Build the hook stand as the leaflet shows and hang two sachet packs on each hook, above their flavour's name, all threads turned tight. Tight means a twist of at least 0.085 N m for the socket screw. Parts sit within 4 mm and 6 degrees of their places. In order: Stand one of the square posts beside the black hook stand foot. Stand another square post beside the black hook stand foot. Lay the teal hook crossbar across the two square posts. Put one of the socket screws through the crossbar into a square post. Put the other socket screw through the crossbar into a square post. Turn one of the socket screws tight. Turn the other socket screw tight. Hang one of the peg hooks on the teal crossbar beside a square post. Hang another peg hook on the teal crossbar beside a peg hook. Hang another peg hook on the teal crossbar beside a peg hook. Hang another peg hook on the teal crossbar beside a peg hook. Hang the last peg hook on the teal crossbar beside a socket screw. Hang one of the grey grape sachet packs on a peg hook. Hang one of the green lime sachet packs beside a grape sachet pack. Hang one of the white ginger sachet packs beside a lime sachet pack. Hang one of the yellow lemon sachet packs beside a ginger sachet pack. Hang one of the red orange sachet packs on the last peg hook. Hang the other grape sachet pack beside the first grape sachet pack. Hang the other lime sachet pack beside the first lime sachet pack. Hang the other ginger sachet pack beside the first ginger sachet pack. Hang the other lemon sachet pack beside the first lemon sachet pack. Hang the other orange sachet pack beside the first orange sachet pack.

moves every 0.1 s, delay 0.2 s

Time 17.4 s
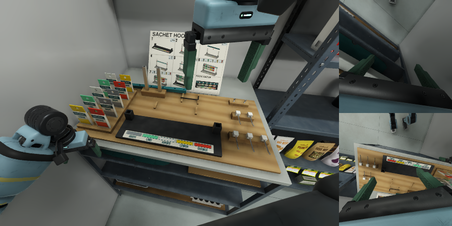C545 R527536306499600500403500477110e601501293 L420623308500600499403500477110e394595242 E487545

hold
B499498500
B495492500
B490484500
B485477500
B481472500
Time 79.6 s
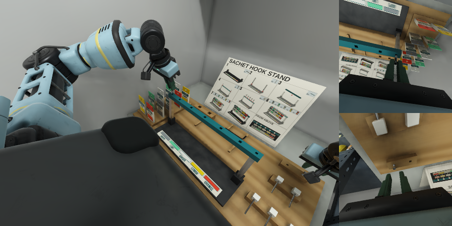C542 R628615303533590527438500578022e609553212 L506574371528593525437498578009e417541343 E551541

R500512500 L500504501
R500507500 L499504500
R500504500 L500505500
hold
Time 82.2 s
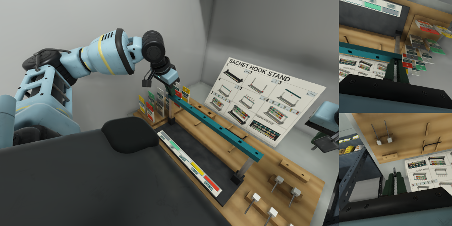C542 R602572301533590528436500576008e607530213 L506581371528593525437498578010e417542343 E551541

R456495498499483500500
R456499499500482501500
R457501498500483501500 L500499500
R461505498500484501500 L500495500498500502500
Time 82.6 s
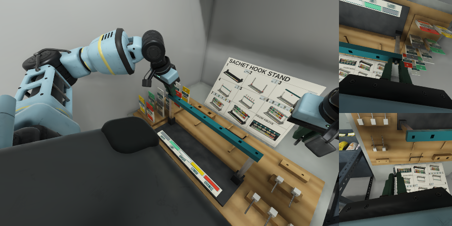C542 R583566300526590534420501560008e605526214 L506580371528593525437498578018e417542343 E551541

R466508498500486501500 L500491500496500505500
R479515499500491500500e499504504 L500493500494500508500e515488507
R492519500 L500496500491500510500
R499513500 L500496499490500510500
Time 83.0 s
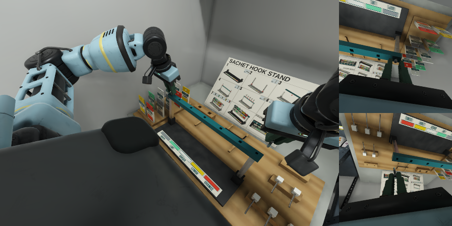C542 R566567299517590539408500540008e604527217 L506578371524594522437498578018e419541344 E551541

L500498499490500511500
R500501500 L499498499490500511500
L499498499491500510500
L500498500495500507500
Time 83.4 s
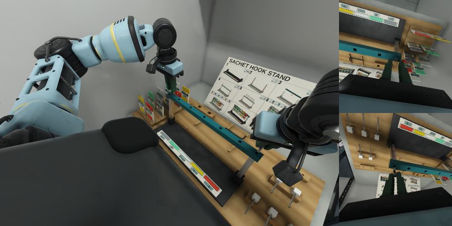C542 R564572299516590540407500537008e604528218 L506576371510599509437499578018e427535347 E551541

hold
hold
hold
R500502501500500501500
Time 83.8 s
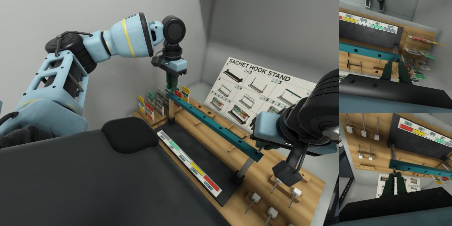C542 R564572299516590540407500537008e604529218 L506576370499600500437500578018e433533349 E551541

R500504501501499501500
R501505501
R500504500500500500500
R500504500
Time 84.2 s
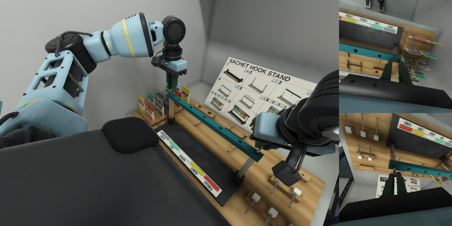C542 R564573299515590540407499537008e604529217 L506576370499600500437500578018e433533349 E551541

R500504500
R500503500
hold
hold
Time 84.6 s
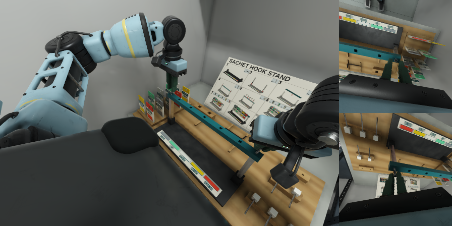C542 R564575299515590540407499537008e604530217 L506576370500600500437500578018e433533349 E551541

hold
R500504500
R500507500
R500507500
R500504499
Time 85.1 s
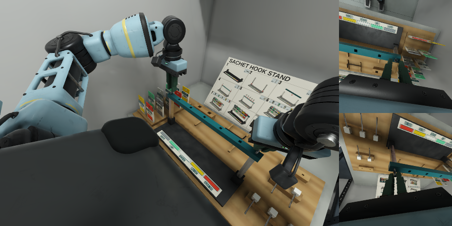C542 R564576299515590540407499537008e604531218 L506576371500600500437500578018e433533349 E551541

R499502499
R500502499
R500503500
hold
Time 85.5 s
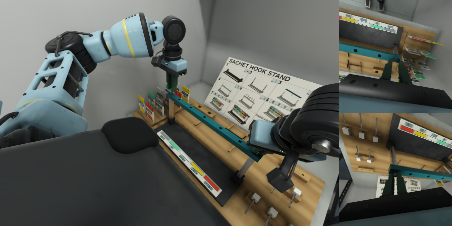C542 R564578299515590540407499537008e605532217 L506576371500600500437500578018e433533349 E551541

hold
R500500500500500500510
hold
hold
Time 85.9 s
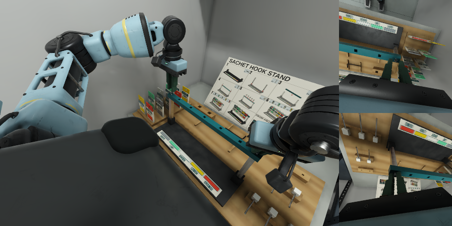C542 R564579299515590540407499537008e605532218 L506576371500600500437500578018e433533349 E551541

R500499500
hold
R500495500497500501500
R500491499493500502500
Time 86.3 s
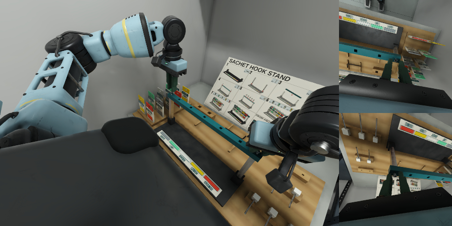C542 R564578299515590540407499537018e605532217 L506576370500600500437499578018e433533349 E551541

R500492499489500504500
R499497499486500505500
R499498499485500506500
R499498499484500506500
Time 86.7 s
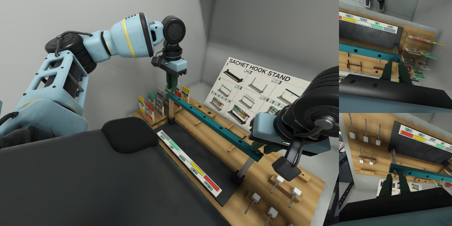C542 R564576299511595529407499537018e603530220 L506576371500600500437499578018e433533349 E551541

R500498498484500505500
R499498498486500505500
R499498499491500503500
hold
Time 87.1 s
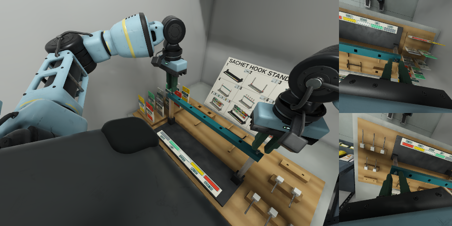C542 R563575298502600506407500537018e598530226 L506576370499600500437499578018e433533349 E551541

hold
hold
R501504500
R501507501
R501508502
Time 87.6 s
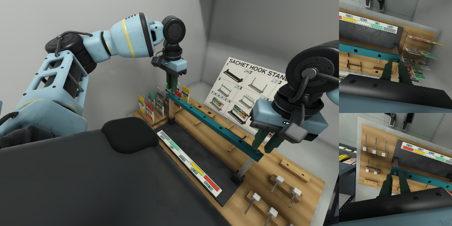C542 R563575298500600501407500537018e595530228 L506576371500600500437499578018e433533349 E551541

R501508502
R500506501
R500503500
R500501500
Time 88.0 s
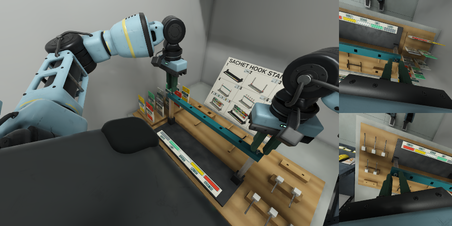C542 R564578298501600501407500537018e596532229 L506576370500600500437499578018e433533349 E551541

hold
R500500500500500500482
hold
hold
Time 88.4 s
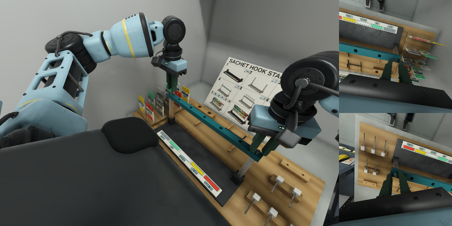C542 R564579299501600501407500537018e596532229 L506576371500600500437499578018e433533349 E551541

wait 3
R500499500
hold
R500498499
hold
R499499498
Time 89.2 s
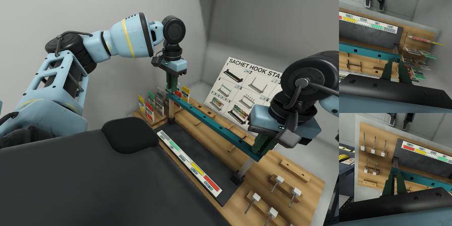C542 R564579298501600501407500537008e596532229 L506576370500600500437500578018e433533349 E551541

hold
R499501499
hold
R500502500
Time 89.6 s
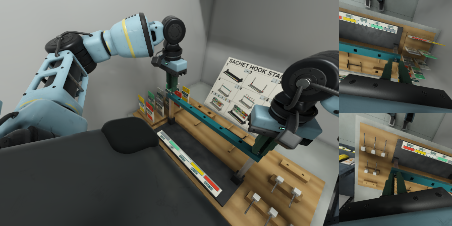C542 R563578298501600501407500537008e596532228 L506576371500600500437500578018e433533349 E551541

R500503500
R500501499
R500501499500500500510
R500500500
R500500500
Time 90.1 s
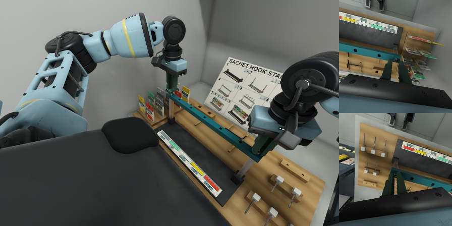C542 R563579298501600501407500537008e596532228 L506576371500600500437500578018e433533349 E551541

hold
hold
R500496500
R500492500
R500490500
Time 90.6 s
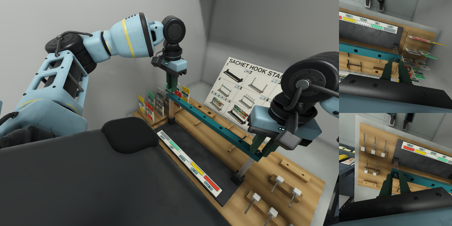C542 R563579298501600501407500537018e596532228 L506576370500600500437500578018e433533349 E551541

R500492500
R500495500
hold
hold
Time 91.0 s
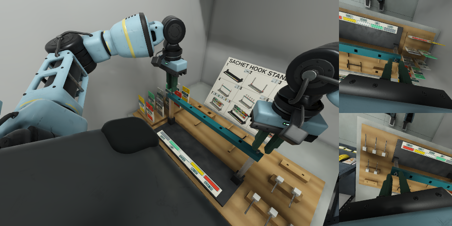C542 R563575298501600501407500537018e596531228 L506576371500600500437499578018e433533349 E551541

hold
R500504501500500500497 L500504500500500500497
R500508501 L499509500
R500511501 L499511500
R501510500 L500509500
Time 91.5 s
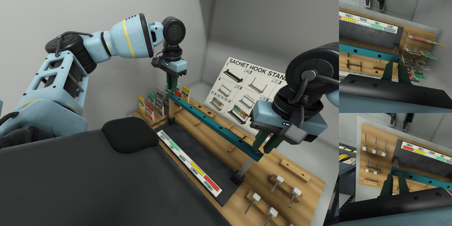C542 R563576298501600501407500537015e596531228 L506577371500600500437500578015e433533349 E551541

R501505500 L500505500
R500501500 L500502500
hold
hold
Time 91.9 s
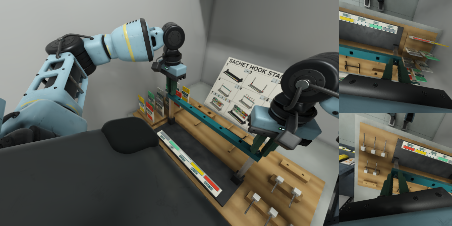C542 R563579298501600501407500537015e596533228 L505580370500600500437499578015e432534349 E551541

R500500500500480500500 L500500500500477500500
R500500500499460500500 L500500500500455500500
R500500500499453500500 L500500500500446499500e500497500
R500500500500456500500 L500500500500446499500
R500500500500472500500 L500499500500445500500
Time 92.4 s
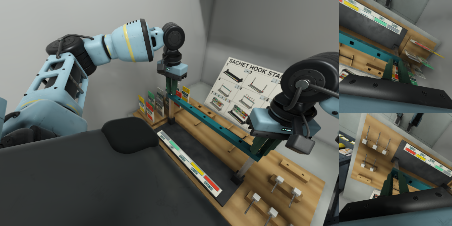C542 R563579298501600501400501508015e596533229 L505580370499600500415499553015e433535349 E551541

R500501500500490500500 L500501500499445500500
L501500500500446499500e499498500
L500500500500446500500
L500499500500446500500
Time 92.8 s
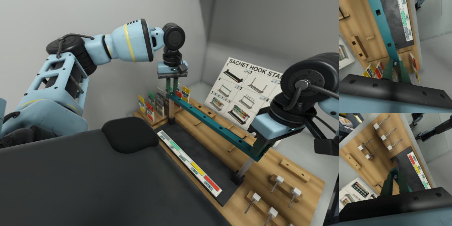C542 R564579298500600501406501466015e596534229 L506580371499600500403499475015e433535349 E551541

L500500500500446500500
L500500500500445500500e498497500
L500500500500449500500
L500500500500468500500
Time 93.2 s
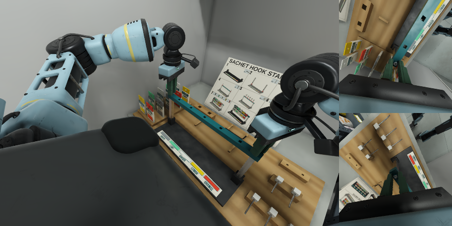C542 R564579298500600501406501466015e596534229 L506580371499600500452500412015e433534349 E551541

hold
hold
R500500500500500500485 L500500500500500500485
hold
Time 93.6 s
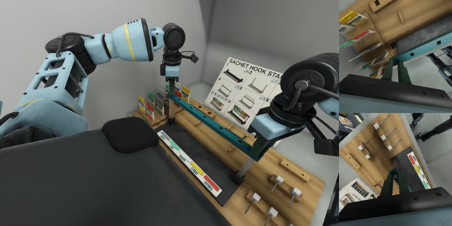C542 R564579298500600501406501467015e596534229 L506581371499600500499500400015e433534349 E551541

hold
hold
hold
hold
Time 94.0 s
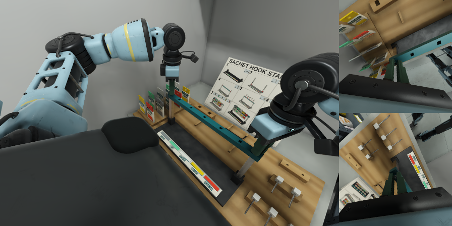C542 R564579298500600501406501467008e596534229 L506581371499600500499500400009e433534349 E551541

R500500500500522500500 L500500500500522500500
R500500500500544500500 L500500500500544500500
R500500500500551500500 L500500500500552500500e499498501
R500500500500552500500e499494500 L500500500500552500500
R500500500500552500500 L500500500500552500500
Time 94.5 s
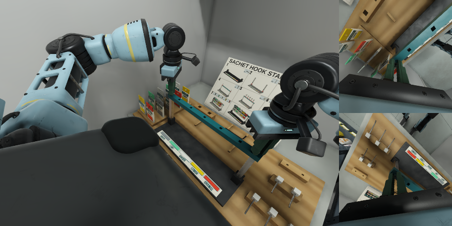C542 R564579298501600501400501508008e596534229 L506581371499600500458500409009e433534349 E551541

R500500500501552500500 L500500500500552500500
R500500500501552500500 L500500500500552500500
R500500500501552500500 L500500500500552500500
R500500500501552500500 L500500500500552500500e499499500
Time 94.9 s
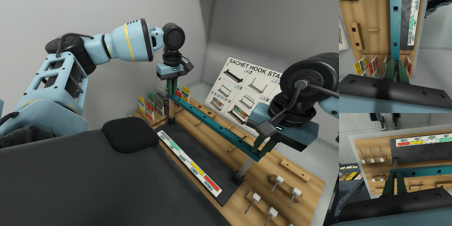C542 R564579298501600501434500575008e596532228 L506581371500600500407500465009e433534349 E551541

R500500500501552501500 L500500500500552500500
R500500501500552501500 L500500500500552500500
R501500501500553500500 L500500501500553500500
R500500500500553500500e499491499 L500500501500553500500
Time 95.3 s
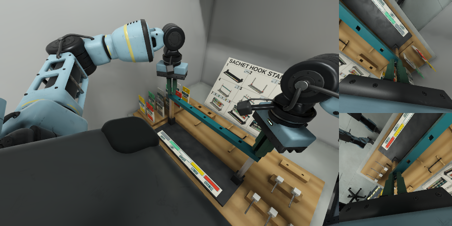C542 R564579298500600501506499600008e596530228 L506581371500600500409500541009e433534349 E551541

R500500500501552500500 L500500500500552500500e499498500
R500500500501552500500 L500500500501552500500
R500500500501552500500 L500500500501552500500
R501500500500552500500 L500500500500552501500
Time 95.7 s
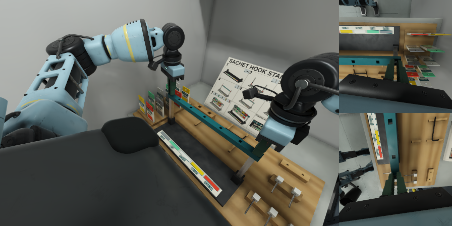C542 R563579298500600501575500566008e595527228 L506581371500600499464501593009e433535349 E551541

R501500500500552500500 L500500500500552500500
R500500501500552500500 L500500500500552500500e499498500
R500500500500553500500 L500500500501553500500
R500500500500552500500 L500500500501552500500
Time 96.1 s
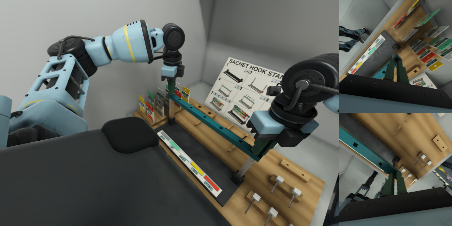C542 R564579298500600501600500494008e595525227 L506581371500600499541501591009e433536349 E551541

R500500500500552500500 L500500500500552500500
R500500500500552500500 L500500500500552500500
R500500500500553500500 L500500501500552500500e500498500
R500500500501553500500 L500500500500553500500
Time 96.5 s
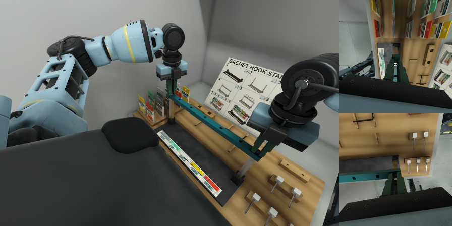C542 R564579298500600501566501425008e594522227 L506581371500600500593500536009e433536349 E551541

R500500500501552500500e495488500 L501500500500552500500
R501500500500552500500 L500500500501552500500
R501500501500552500500 L500500500500552500500
R500500500500552500500 L500500500500553500500
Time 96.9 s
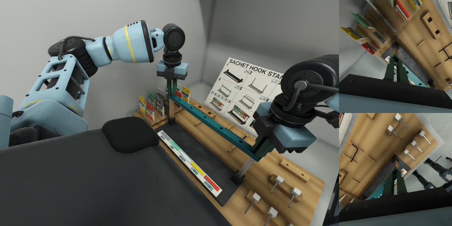C542 R564580298500600501494501400008e593518227 L506581371500600500592500460009e433536349 E551541

R500500500500549500510 L500500500500549500510e499498500
R500500500500531500506 L500500500500531500506
R500499500500511500500
hold
